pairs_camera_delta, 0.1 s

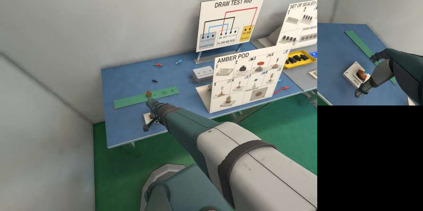R -30 39 634, -3 45 89, -40 -82 40, 96, tips 15 -11 123, 24 104 125, 6 105 125. Base. Head 64 60. Camera 625, 0 -49 -87

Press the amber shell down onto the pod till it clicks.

position x=+0 y=-13 z=-19 rotation rx=-0.5 ry=-0.2 rz=+0.7 grip=-20 thumb thumb_x=+0 thumb_y=+11 thumb_z=+1 index index_x=+0 index_y=-14 index_z=+1 middle middle_x=+0 middle_y=-13 middle_z=+0 | base forward=+0 left=+0 turn_left=+0.0 | head pan=-0.1 tilt=+0.0
